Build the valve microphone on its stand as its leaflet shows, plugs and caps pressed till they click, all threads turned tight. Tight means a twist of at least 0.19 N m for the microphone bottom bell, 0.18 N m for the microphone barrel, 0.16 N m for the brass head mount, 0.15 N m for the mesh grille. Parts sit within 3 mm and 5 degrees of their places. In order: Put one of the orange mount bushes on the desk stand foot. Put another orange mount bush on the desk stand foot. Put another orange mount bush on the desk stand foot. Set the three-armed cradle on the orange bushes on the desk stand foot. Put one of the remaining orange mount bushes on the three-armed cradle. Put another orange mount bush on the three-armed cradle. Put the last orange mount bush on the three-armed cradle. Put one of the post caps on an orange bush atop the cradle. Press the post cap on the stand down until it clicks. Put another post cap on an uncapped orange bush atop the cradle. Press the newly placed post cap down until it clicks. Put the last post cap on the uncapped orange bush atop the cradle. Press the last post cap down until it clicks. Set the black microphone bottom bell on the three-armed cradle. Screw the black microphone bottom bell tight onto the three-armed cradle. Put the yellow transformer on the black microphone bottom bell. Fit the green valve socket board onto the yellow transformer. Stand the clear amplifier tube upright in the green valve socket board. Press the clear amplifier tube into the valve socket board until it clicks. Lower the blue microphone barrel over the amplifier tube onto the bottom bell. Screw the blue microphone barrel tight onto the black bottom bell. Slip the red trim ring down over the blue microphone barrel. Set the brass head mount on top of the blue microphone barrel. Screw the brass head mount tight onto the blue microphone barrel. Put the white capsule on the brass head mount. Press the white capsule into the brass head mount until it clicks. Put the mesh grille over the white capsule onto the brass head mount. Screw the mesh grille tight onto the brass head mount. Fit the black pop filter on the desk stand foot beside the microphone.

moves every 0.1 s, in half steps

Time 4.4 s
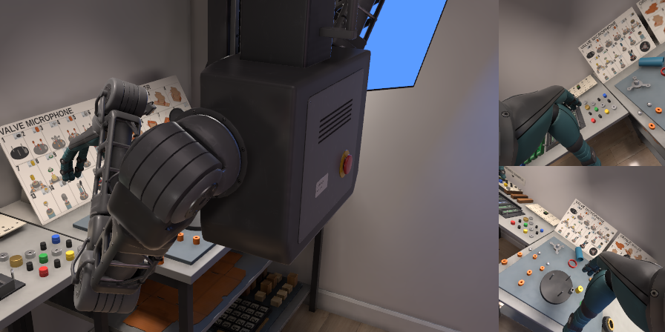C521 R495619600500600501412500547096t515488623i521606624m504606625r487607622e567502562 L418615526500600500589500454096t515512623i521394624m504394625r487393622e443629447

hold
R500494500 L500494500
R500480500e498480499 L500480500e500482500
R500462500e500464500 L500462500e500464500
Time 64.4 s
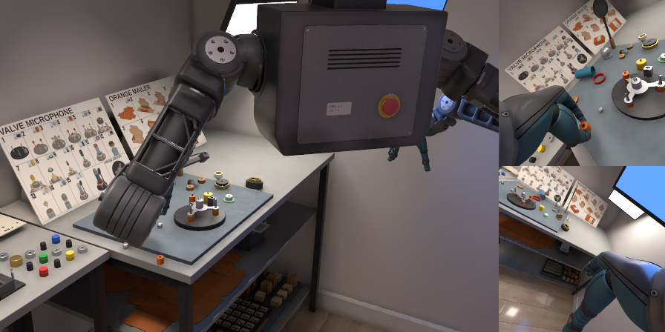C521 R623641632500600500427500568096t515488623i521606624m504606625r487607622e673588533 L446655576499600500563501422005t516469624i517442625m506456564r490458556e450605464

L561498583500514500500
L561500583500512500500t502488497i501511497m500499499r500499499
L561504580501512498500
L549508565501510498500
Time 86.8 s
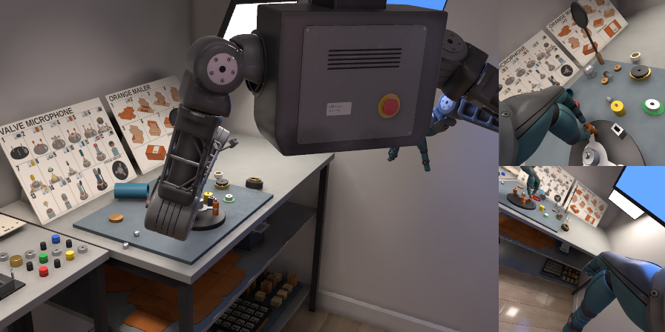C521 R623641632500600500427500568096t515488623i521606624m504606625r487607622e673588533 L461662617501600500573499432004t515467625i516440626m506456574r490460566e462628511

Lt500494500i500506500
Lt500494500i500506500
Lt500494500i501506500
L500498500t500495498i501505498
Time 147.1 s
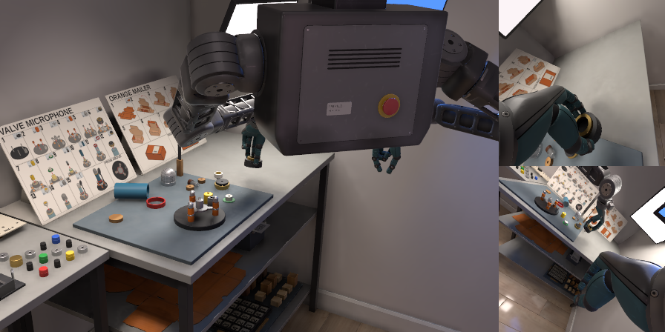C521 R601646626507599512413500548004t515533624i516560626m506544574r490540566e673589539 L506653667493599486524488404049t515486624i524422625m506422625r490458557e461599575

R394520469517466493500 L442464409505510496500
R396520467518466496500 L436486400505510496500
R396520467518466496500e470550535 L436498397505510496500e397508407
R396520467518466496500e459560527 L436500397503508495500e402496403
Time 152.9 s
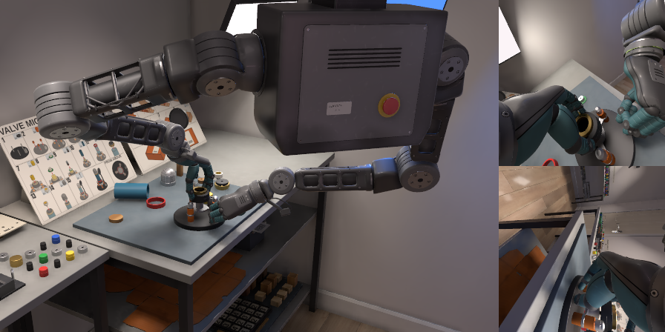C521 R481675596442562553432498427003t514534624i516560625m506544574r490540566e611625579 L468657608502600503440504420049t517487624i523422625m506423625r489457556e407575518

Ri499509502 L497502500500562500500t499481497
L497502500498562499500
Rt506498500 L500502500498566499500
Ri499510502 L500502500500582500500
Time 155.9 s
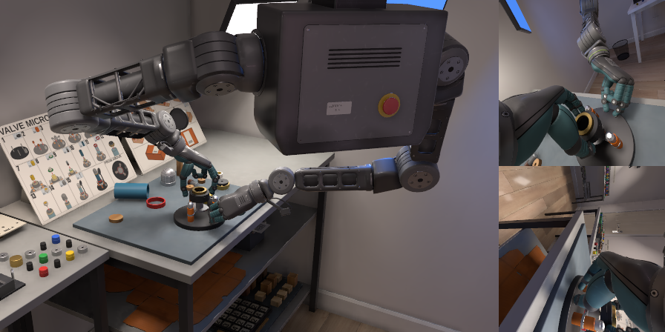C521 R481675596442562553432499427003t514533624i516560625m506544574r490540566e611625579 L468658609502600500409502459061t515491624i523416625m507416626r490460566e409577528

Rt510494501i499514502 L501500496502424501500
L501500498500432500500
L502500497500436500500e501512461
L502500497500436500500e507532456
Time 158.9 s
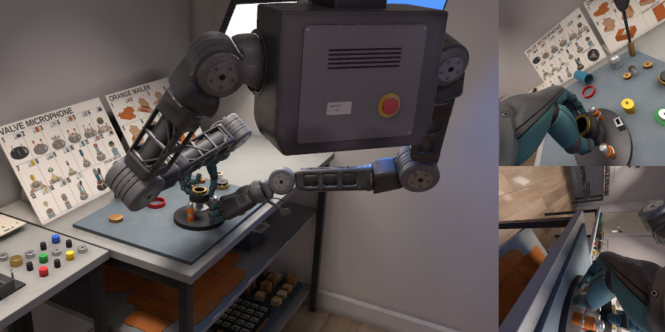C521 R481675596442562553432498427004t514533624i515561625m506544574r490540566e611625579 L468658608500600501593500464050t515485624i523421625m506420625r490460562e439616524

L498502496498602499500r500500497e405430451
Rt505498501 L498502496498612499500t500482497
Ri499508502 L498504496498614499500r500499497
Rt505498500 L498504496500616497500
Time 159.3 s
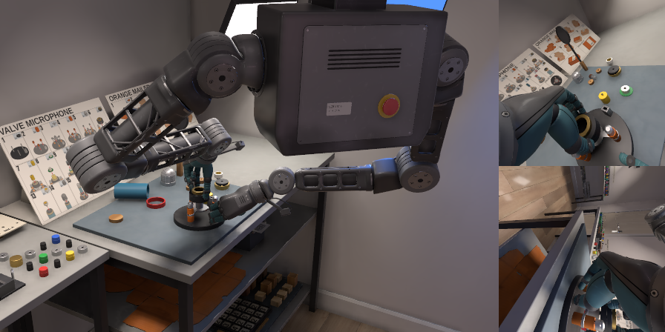C521 R481675596442562553432499427004t514533625i515561625m506544574r490540566e611626579 L468658608499600500543501410050t516486624i523422625m506421625r490459558e421601515

L497502498500610497500
Rt506498500 L497504498500600497500r500499499
Ri499509502 L497504498498592499500
L497504498498582499500e471440526
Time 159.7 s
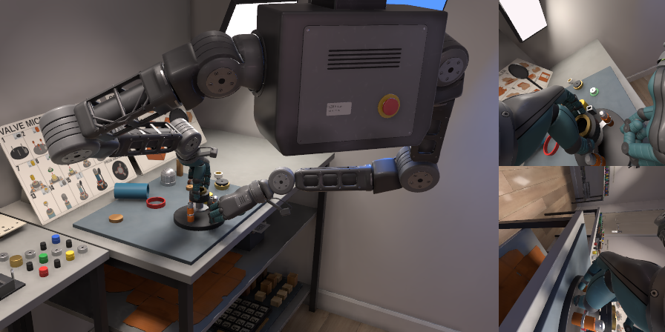C521 R481675596442562553432498427005t514532624i516560625m506544574r490540566e611625579 L468657608499600500473500404050t516486624i524422625m506421625r490458557e411585513

Rt506500501 L497504500498576499500t499482497r500499499e476442540
L496504499498572499500e482448546
Ri499510502 L496504499498570499500
Rt507499500 L494504501498568499500
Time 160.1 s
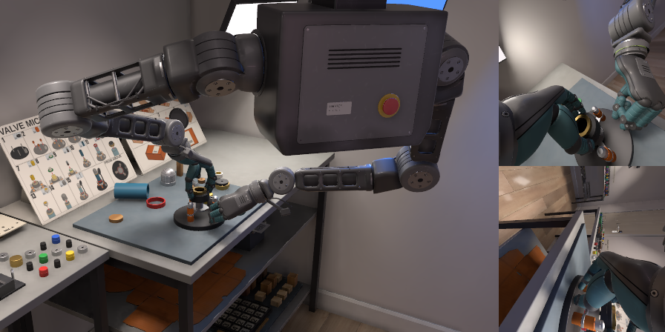C521 R481675596442562553432499427004t514533625i515560625m506544574r490540566e611625579 L468658608500600501429500430050t516486624i524422625m506421625r490457556e407576520

Rt507499500 L497504500499570502500
L497502500499578502500
L499502502499592502500
L498504503498604499500t498482497
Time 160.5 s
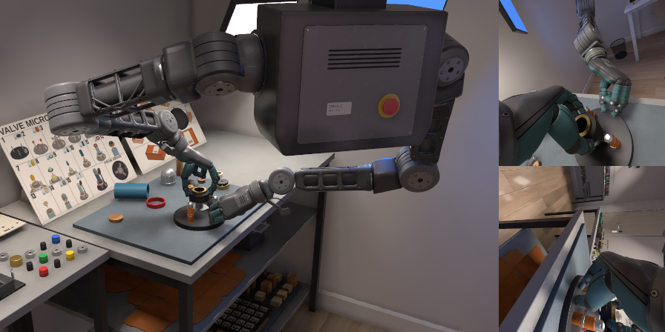C521 R481675596442562553432499427005t514532624i515560625m506544574r490540566e611625579 L468658608499600501403500477050t516486624i524422625m506421625r490457556e409578529

Rt508500500 L499502502498610499500e534520590
L499502502499614502500
Ri499510502 L500502503499616502500
L500502503499616502500
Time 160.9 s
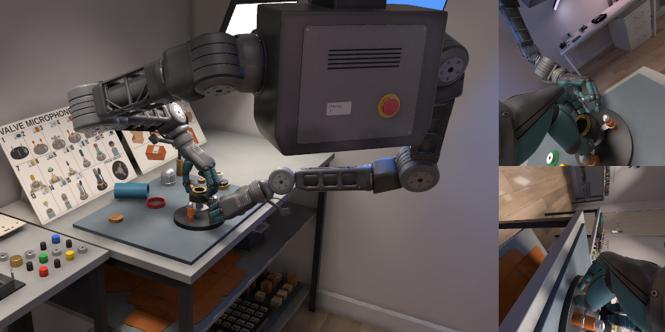C521 R481675596442562553432499427005t514532624i515560625m506544574r490540566e611625579 L468658608500600501415500552050t516486624i524422625m506421625r490457556e416582546

L502502501499616502500e546492587
L502502501499596502500
Rt509500500 L500502503499554502500
Lt497482497m501509498
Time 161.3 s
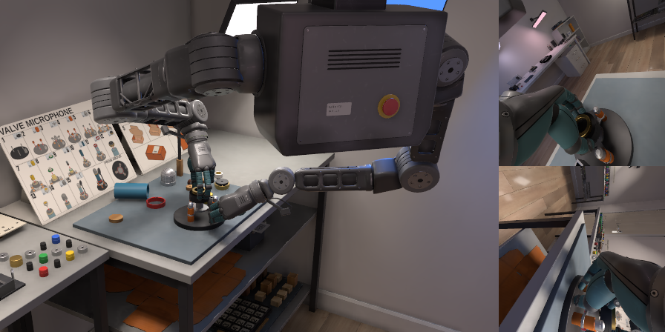C521 R481675596442562553432499427005t514532624i515560625m506544574r490540566e611626579 L468658608500600500461500592050t515486624i524422625m506421625r490457556e423581559

Ri499511502
Ri499511502
Lt499490499i499504500m500505499
Rt509501500 L503502500t501499500i500501500m499501500
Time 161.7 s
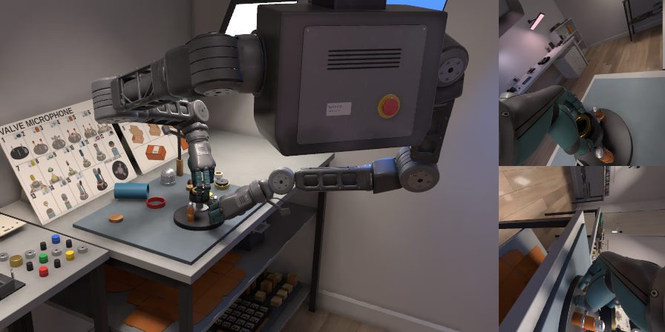C521 R481675596442562553432499427005t514532624i515560625m506544574r490540566e611626579 L468658608500600499462500593050t514486624i524422625m507420625r490457556e424581559

L503502500502494501500t501502500i500498500m499499500
L503502500502486501500t501504500i500496500m500497500
Rt510501500 L501502498502464501500t500505500i499494500m500494500r500501502
Rt510501501 L500502500500430500500i499494500r500501505e471496457
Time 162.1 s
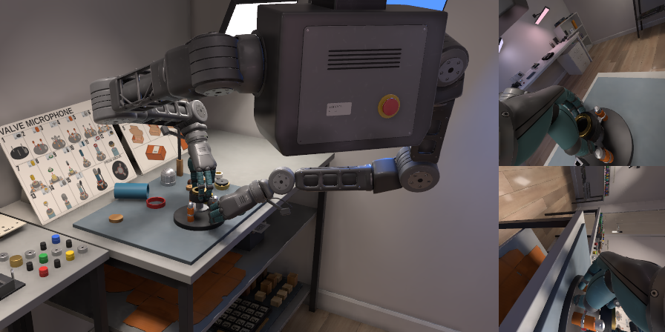C521 R481675596442562553432499427004t514533624i515561625m506544574r490540566e611626579 L468658608500600500452500588058t515490624i524417625m506416625r490457556e422581557

Rt510500501 L498500499500402500500i500497500m500498500r500501505
L497500498500390500500r500501506
L500500497500388500500t501500500i500501500r500501505
Rt511499500 L500500497500388500500r500501504e458484411
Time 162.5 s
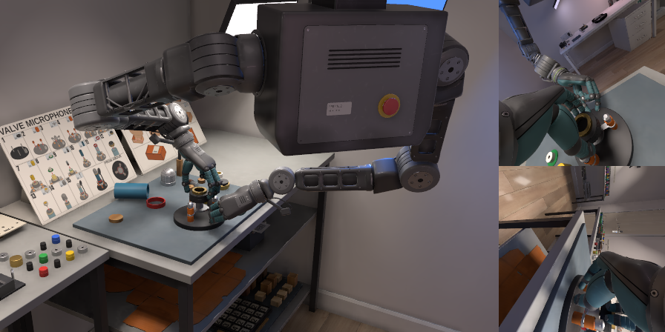C521 R481675596442562553432499427004t514534625i515562625m506544574r490540566e611625579 L468658608499600500406499534063t515492624i524414625m506414625r490459564e414581543

L500500497501390498500
L498500496503394500500
Rt511499500i499509502 L500500497502400501500r500500501
L501500498500412500500
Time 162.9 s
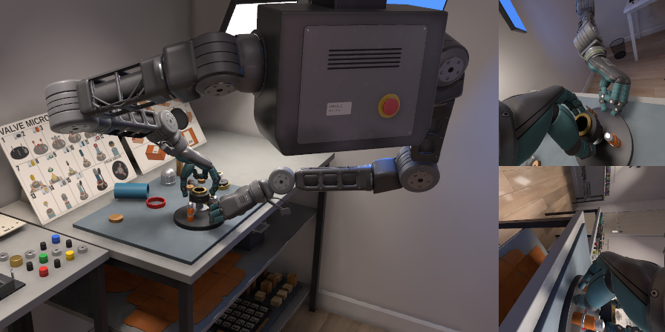C521 R481675596442562553432499427004t514533624i515561625m506544574r490540566e611625579 L468658608499600500408499461063t515492624i524415625m506414625r490460566e408576527

Rt511499500 L501500498501422498500
L502500497501428498500e499508457
L502500497501428498500e508530454
Rt512499500 L502502497500428500500e515548454
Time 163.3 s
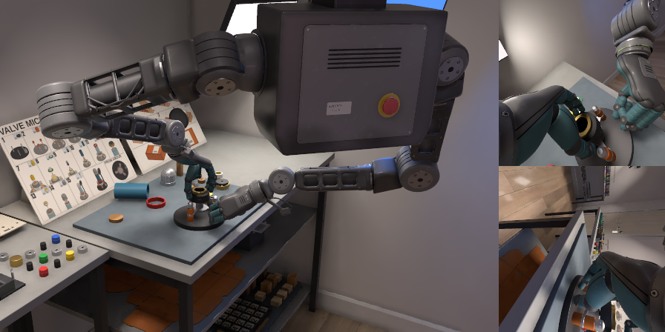C521 R481675596442562553432499427005t514533624i515561625m506544574r490540566e611625579 L468658608500600500440500420063t515492624i524415625m506414625r490460566e408577518

L500500500500426500500e520552462
L500500500500420500500
L499500502502412501500
L499500502500402503500
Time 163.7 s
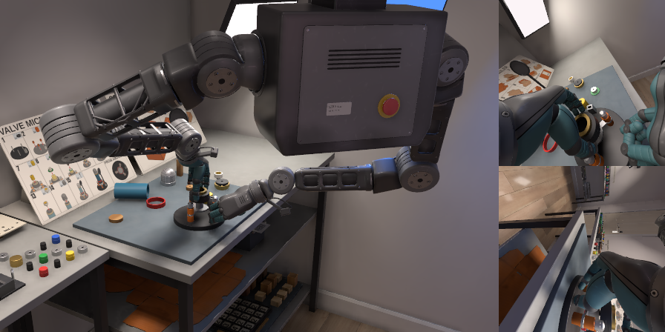C521 R481675596442562553432499427005t514532624i515561625m506544574r490540566e611625579 L468658608501600500492500400063t515492624i524415625m506414625r490460566e412588512

L499500502500394503500
L500500500500390503500
Rt512500501 L501500498500388503500
Rt513500501 L501500498499388502500e592588551
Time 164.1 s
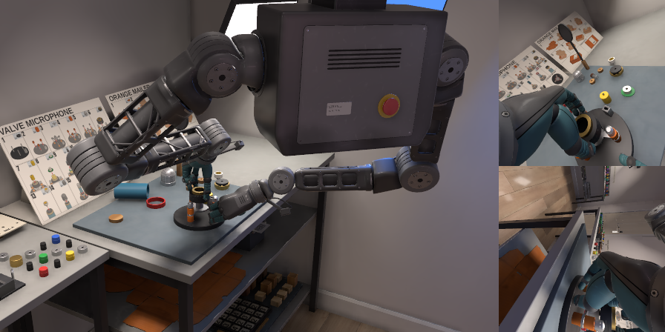C521 R481675596442562553432499427005t514533624i515561625m506544574r490540566e611625579 L468658608500600501563500422063t515492624i524415625m506414625r490460566e426606516

L503500500499390502500
Rt513499500 L502500501499416502500
L503502500499458502500
Rt513498500
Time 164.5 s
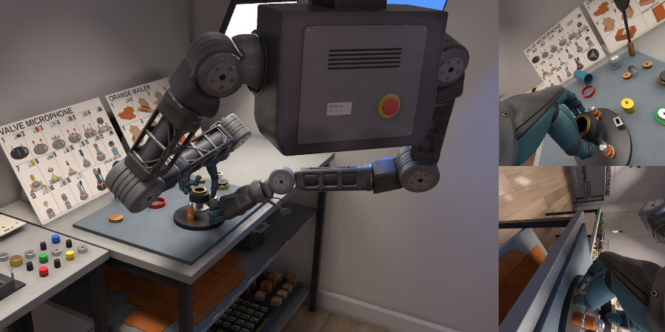C521 R481675596442562553432499427004t514534624i515561626m506544574r490540566e611625579 L468658608501600501595500469063t515492624i524415625m506414625r490460566e440618524

hold
hold
hold
Lt500494500i500505500m500505500
hold
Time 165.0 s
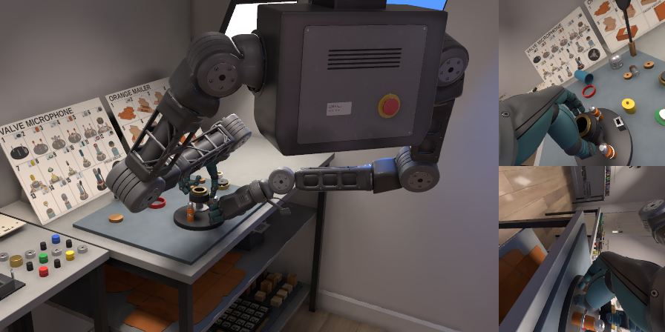C521 R481675596442562553432499427004t514533624i515561626m506544574r490540566e611625579 L468658608500600501595500469060t515491624i524416625m506415625r490460566e440618524

Li500505500m500505500
Rt512499500 Lt500496500i500505500m500505500
Lt500499500i500501500m500501500
Lt500492500i500503500m500503500r500500498
Rt512499500 Lt501485499i499506500m500506499r500500497
Lt501482497i499508499m500508498r500500497
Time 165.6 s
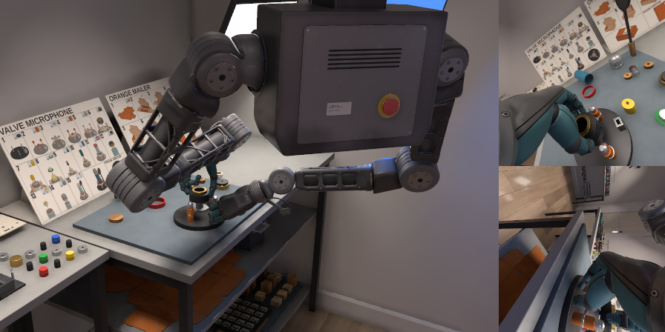C521 R481675596442562553432499427004t514533624i515561626m506544574r490540566e611625579 L468658608500600501595500469051t515486625i524420625m506420625r490459564e440618524

L500502497500508500500t501484497r500500497
L498502499500546500500t501482497i499510499m500510498r500500497e455470480
L497502498498584499500r500500497
Ri500509502 L498502496498606499500r500500497
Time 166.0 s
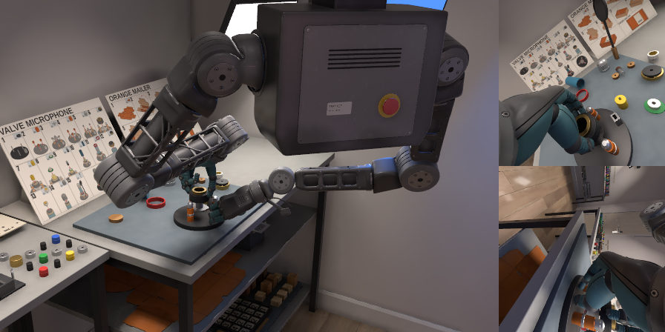C521 R481675596442562553432499427005t515533624i515561626m506544574r490540566e611625579 L468658608500600500582500443049t516485624i523422625m506421625r490459561e433612521

L498504496498610499500e408412454
L498504496498610499500t500482497m500508499r500499497
Rt511499501 L498502496498610499500
L498504496500606497500
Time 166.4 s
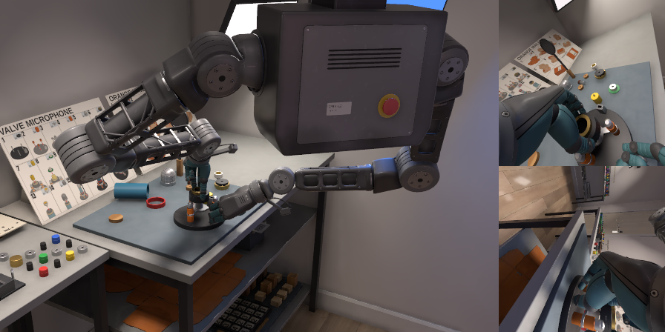C521 R481675596442562553432499427005t514533624i515561626m506544574r490540566e611625579 L468658608499600500520500402049t516485624i523422625m506421625r490459557e416595513

L498504496500602497500t499481497r500499499
L497504498500590497500
L497504498498578499500e475448524
L496504499498572499500
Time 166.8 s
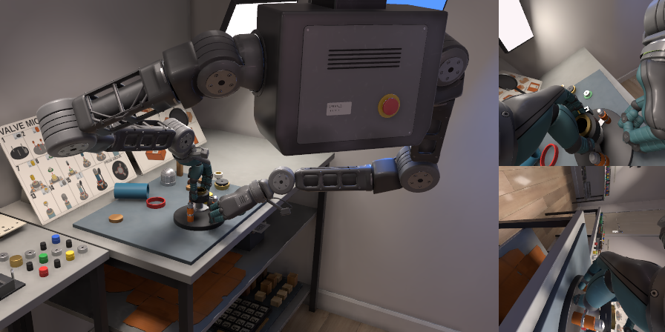C521 R481675596442562553432499427004t514533624i515561626m506544574r490540566e611625579 L468658608500600500457500410049t516485624i523422625m506421625r490458556e409582514

L496504499498570499500
L496504499500570500500
L496504499500572500500
L497504500500578500500t498482497m500508498r500499499
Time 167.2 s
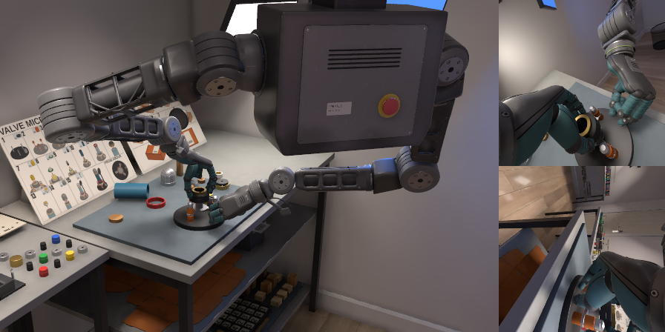C521 R481675596442562553432499427004t514533625i515561626m506544574r490540566e611625579 L468658608500600501420500441049t517485624i524422625m506421625r490458556e408579520

L497504500498588499500
Rt510498500 L497504500499596502500
L499504502499604502500
L499504502500610500500
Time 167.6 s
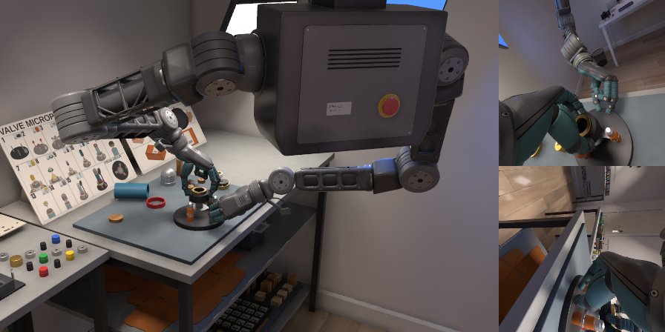C521 R481675596442562553432499427005t514533624i515561626m506544574r490540566e611625579 L468658608500600501400500501049t516485624i524422625m506421625r490457555e412584532

L499502502500612500500e540514592
Ri500509501 L499502502499610502500
L499502502499610502500e541494591
L499502502499592502500
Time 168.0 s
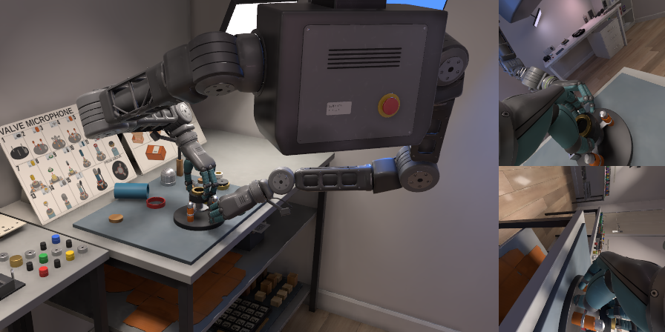C521 R481675596442562553432499427005t514533624i515561625m506544574r490540566e611625579 L468658608500600500429500570049t516485624i524422625m506421625r490457555e420585549

L499502502499552502500
Ri500508502
hold
hold
Lt499490499i500505500m500505500
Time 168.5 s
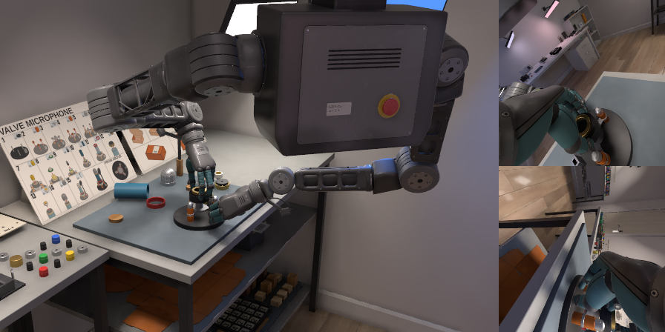C521 R481675596442562553432499427005t514533624i515562625m506544574r490540566e611626579 L467658608500600500446500584049t515485624i524422626m506421625r490457555e423585554

Ri500507502 L500502500502498501500t500499500i500501500m500501500
Rt509498501 L501502498502490501500t500502500i500498500m500498500
L501504498500478500500t500504500i500496500m500496500
L501504498500446500500t500506500i499494500m500495500r500501502
